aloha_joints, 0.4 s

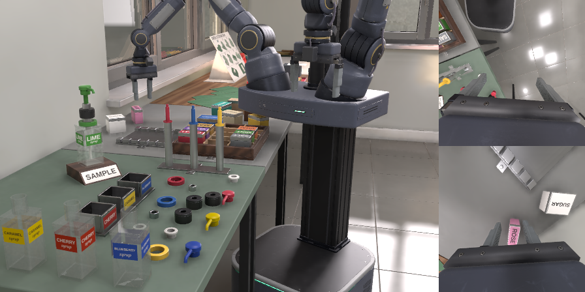R joints 80 30 28 95 -35 46 70, 274 -588 116, 0 1 -100, 96 -27 0, 47. L joints -4 16 -2 109 -23 58 15, 409 237 259, 0 0 -100, 0 100 0, 110. Torso joints 529. Base. Camera 1537 862 495, -73 -62 -29, -64 77 0
[-0.073, 0.278, -0.037, 1.904, -0.403, 1.012, 0.262, 1.00, 1.402, 0.529, 0.496, 1.650, -0.607, 0.801, 1.223, 0.42, 0.529, 0.000, 0.000, 0.000]

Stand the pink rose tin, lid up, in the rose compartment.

[-0.073, 0.278, -0.037, 1.903, -0.403, 1.013, 0.262, 1.00, 1.414, 0.633, 0.429, 1.444, -0.548, 0.854, 1.272, 0.42, 0.529, 0.000, 0.000, 0.000]
